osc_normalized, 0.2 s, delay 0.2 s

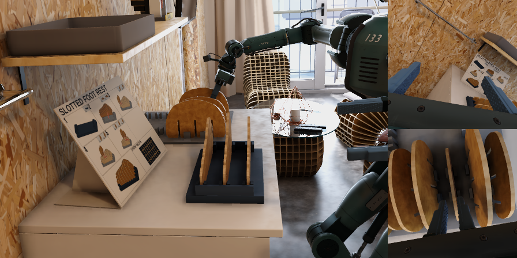R 479 -552 105, 42 -6 -91, -14 -99 0, 18. L 354 508 297, 97 -23 -7, -19 -92 35, 110. Base. Camera 646 1229 546, -4 -95 -30, -100 6 -5

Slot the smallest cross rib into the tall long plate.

[0.003, -0.002, -0.004, 0.000, 0.000, 0.000, 0.67, 0.000, 0.000, 0.000, 0.000, 0.000, 0.000, -1.00, 0.000, 0.000, 0.000]
